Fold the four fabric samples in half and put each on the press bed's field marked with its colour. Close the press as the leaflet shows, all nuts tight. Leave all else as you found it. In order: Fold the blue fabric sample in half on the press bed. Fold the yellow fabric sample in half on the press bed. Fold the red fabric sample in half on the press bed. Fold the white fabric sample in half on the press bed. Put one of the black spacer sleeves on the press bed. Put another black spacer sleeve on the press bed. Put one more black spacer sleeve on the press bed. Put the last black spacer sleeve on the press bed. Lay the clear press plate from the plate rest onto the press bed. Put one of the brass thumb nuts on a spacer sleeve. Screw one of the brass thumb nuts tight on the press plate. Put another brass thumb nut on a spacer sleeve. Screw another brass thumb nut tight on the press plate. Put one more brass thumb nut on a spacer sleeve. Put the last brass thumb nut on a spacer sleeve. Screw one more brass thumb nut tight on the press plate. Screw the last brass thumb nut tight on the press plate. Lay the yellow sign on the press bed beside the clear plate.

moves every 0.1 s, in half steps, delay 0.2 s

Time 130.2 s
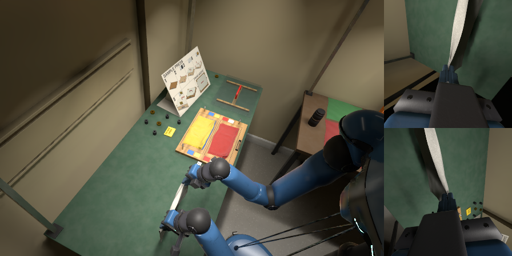C549 R508726371452586520422448535003e599724354 L488726325453586520579551465003e563724270

R521496554 L521496554
R524496555 L524496555
R524496555503500501500 L524496555
R524498555 L524496555
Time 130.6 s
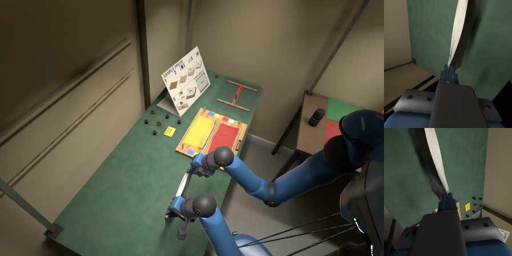C549 R514725385452586520422448534003e601725357 L494725339453586520579552466003e562723276

R524498555 L526498554
R526498554 L526498554501500502500
R527498552 L525498552
R524498546 L522498545
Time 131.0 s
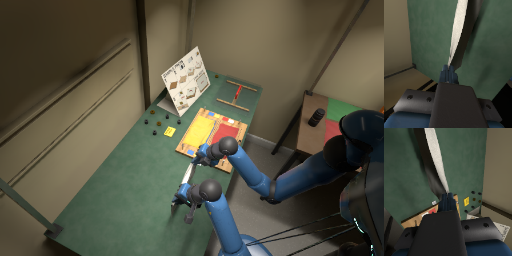C549 R518724396452585521422448534003e604725360 L499725350452585520578552466003e563721283

R521500539 L518498538
R516500528 L513498529
R511498519 L511500519
R507498510 L506500508
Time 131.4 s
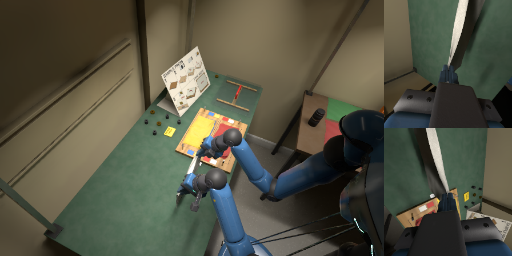C549 R523724405452585521422448534003e605725362 L503725359452585520578552466003e563719288

hold
L500500500
hold
hold
